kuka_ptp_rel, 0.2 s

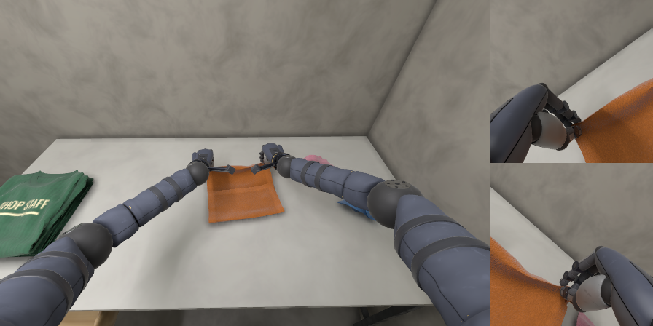R joints 66 15 -98 49 5 -22 87, 765 -84 877, 40 9 -91, 89 21 41, 0, tips 19 40 124, 26 52 126, 4 49 125, -12 47 122, -27 49 109. L joints 48 20 -62 65 -2 -45 67, 731 140 877, 36 3 -93, -93 -5 -36, 0, tips 15 -37 125, 21 -52 126, 4 -51 126, -12 -47 121, -28 -49 109. Torso joints 782. Base. Head 0 45. Camera 132 0 1496, 71 0 -71, 0 -100 0

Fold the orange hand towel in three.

R: PTP_REL {A1 0.36, A2 3.71, A3 -0.38, A4 6.91, A5 -3.27, A6 -2.49, A7 2.59}
L: PTP_REL {A1 -2.40, A2 1.75, A3 0.02, A4 5.89, A5 -5.22, A6 -2.61, A7 4.17}
